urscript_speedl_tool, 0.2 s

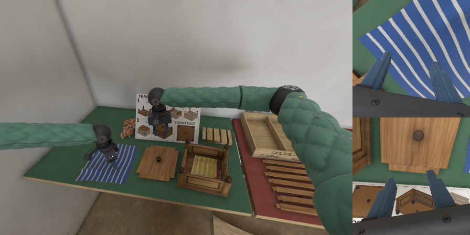R -79 530 574, 1 100 -1, -98 1 -17, 47. L -325 648 468, 0 100 1, -62 -1 79, 59. Camera 718, 0 60 80, 100 0 0

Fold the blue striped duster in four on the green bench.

speedl(in_tool([-0.095, 0.189, 0.026, -0.02, 0.00, 0.22]), a=5) # right
rq_move(147) # right
speedl(in_tool([0.069, 0.004, -0.010, 0.01, 0.00, -0.66]), a=5) # left
rq_move(128) # left
